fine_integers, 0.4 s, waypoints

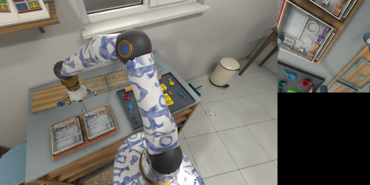R 487 214 174, 2 2 -100, 100 -2 2, 142, tips 0 -82 147, 71 41 146, -71 41 147. Base. Camera 7 118 781, 55 -27 -79, -44 -90 0
48699,21371,17377,22360,22015,494,14210,0,-8185,14678,7098,4098,14641,-7093,4083,14653,0,0,0

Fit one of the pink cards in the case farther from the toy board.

60355,20899,15195,18431,22245,5817,14210,0,-8240,14675,7062,4090,14703,-7051,4074,14728,-2,-4,0
